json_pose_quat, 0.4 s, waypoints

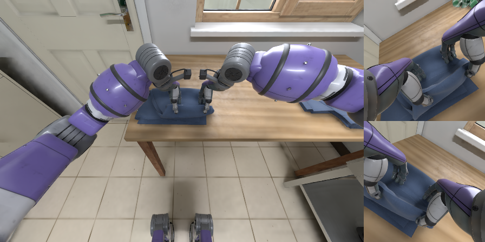R 529 -89 840, -24 14 -96, 97 8 -23, 54, tips 15 12 124, 21 81 125, 4 82 125, -13 82 121. L 528 19 841, -25 -14 -96, -97 8 24, 54, tips 15 -12 124, 21 -81 125, 4 -81 125, -13 -82 121. Base. Head 0 54. Camera 183 0 1213, 58 0 -81, 0 -100 0
{"right": {"position": [0.529, -0.089, 0.840], "rotation": [0.139, -0.676, -0.723, 0.032], "gripper": 0.054, "thumb": [0.015, 0.012, 0.124], "index": [0.021, 0.081, 0.125], "middle": [0.004, 0.082, 0.125], "ring": [-0.013, 0.082, 0.121]}, "left": {"position": [0.528, 0.019, 0.841], "rotation": [0.140, 0.676, -0.722, -0.035], "gripper": 0.054, "thumb": [0.015, -0.012, 0.124], "index": [0.021, -0.081, 0.125], "middle": [0.004, -0.081, 0.125], "ring": [-0.013, -0.082, 0.121]}, "base": [0.000, 0.000, 0.000], "head": [-0.002, 0.950]}

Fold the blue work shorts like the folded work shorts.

{"right": {"position": [0.508, -0.091, 0.839], "rotation": [0.138, -0.677, -0.723, 0.032], "index": [0.021, 0.082, 0.125]}, "left": {"position": [0.505, 0.020, 0.840], "rotation": [0.139, 0.677, -0.722, -0.035], "thumb": [0.015, -0.013, 0.124], "ring": [-0.013, -0.081, 0.122]}}
